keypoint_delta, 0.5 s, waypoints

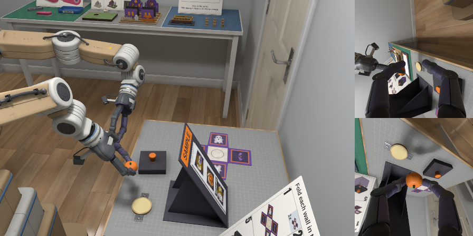R -127 598 580, 49 85 18, -34 0 94, 32, tips 0 -24 146, 0 24 146. L -191 604 716, -18 50 -85, 10 87 49, 36, tips 0 27 146, 0 -26 146. Base. Camera 727, 1 59 80, 100 -1 0

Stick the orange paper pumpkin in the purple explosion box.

R500500500495500513506500485t500511497i500482494 L500500500500496497501504501i500500500 B517552477
